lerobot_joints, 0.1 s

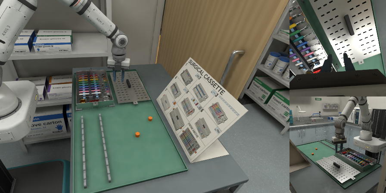R joints -13 33 100 0 47 -59, 591 120 106, 0 0 -100, 95 -32 0, 32. Torso joints 533. Base. Camera 436 -720 640, 29 75 -60, 95 -29 10
{"j1.pos": -12.7, "j2.pos": 33.2, "j3.pos": 100.3, "j4.pos": -0.1, "j5.pos": 46.7, "j6.pos": -58.5, "grip.pos": 29, "t1.pos": 532.7, "forward.pos": 0.0, "left.pos": 0.0, "turn_left.pos": 0.0}

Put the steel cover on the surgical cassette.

{"j1.pos": -15.0, "j2.pos": 38.5, "j3.pos": 90.8, "j4.pos": -0.1, "j5.pos": 50.9, "j6.pos": -65.2, "grip.pos": 29, "t1.pos": 532.7, "forward.pos": 0.0, "left.pos": 0.0, "turn_left.pos": 0.0}
